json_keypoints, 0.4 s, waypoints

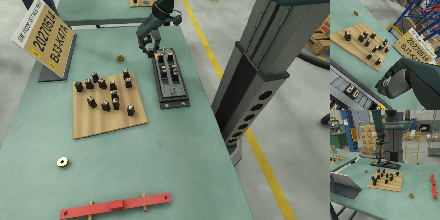R 389 -59 113, -18 -1 -98, 97 -14 -17, 6, tips 15 32 124, 16 63 125, 6 44 63. Base. Camera 508 550 555, -18 -57 -80, -97 25 4
{"arm": {"points": [410.1, -57.2, 231.2, 375.9, -56.8, 115.4, 401.7, -60.6, 110.8], "thumb": [15.4, 32.4, 123.8], "index": [15.6, 63.4, 125.4], "middle": [6.3, 44.4, 63.0]}, "base": [0.0, 0.0, 0.000]}

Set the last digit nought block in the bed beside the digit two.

{"arm": {"points": [357.7, -66.2, 225.0, 332.0, -75.9, 107.7, 351.7, -78.4, 105.3], "thumb": [16.3, 43.2, 120.8], "index": [17.3, 51.5, 122.0], "middle": [6.3, 44.4, 62.9]}, "base": [-0.2, 0.0, 0.000]}
